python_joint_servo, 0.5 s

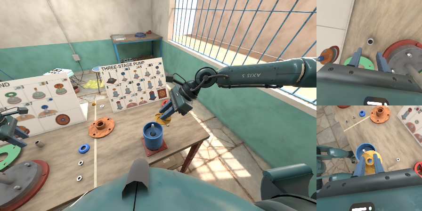R joints 108 52 -113 119 -63 43 -35, 401 -76 205, 3 63 -77, 100 -4 1, 24. L joints 65 73 -71 68 -95 82 -68, 445 567 80, 0 0 -100, -89 -46 0, 43. Torso joints 397. Base. Camera 111 -13 530, 72 -11 -68, -15 -99 0
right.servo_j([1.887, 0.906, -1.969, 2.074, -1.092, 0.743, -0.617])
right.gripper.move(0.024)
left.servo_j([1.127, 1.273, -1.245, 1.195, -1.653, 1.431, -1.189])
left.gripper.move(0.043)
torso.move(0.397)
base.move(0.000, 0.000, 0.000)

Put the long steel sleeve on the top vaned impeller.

right.servo_j([2.035, 0.754, -2.129, 2.231, -1.529, 0.505, 0.122])
right.gripper.move(0.014)
left.servo_j([1.128, 1.275, -1.244, 1.201, -1.654, 1.432, -1.186])
